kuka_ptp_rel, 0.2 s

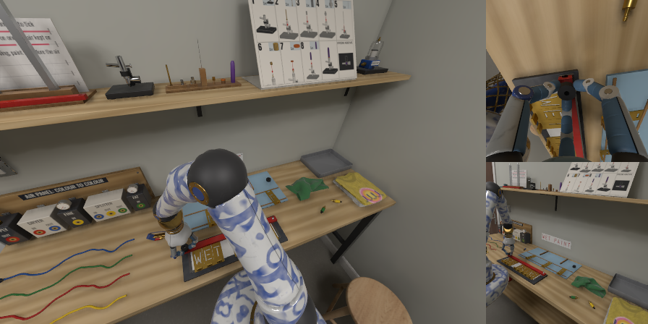R joints -27 27 9 117 -7 37 80, 390 232 896, -1 -1 -100, 78 -63 0, 24, tips 0 -20 147, 18 10 146, -17 9 146. Torso joints 541. Base. Camera 21 121 1577, 73 -27 -62, -35 -94 0

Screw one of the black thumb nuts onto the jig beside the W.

PTP_REL {A1 -4.79, A2 -0.36, A3 -5.75, A4 0.29, A5 4.23, A6 -0.72, A7 19.00}
GRIP(8.7)
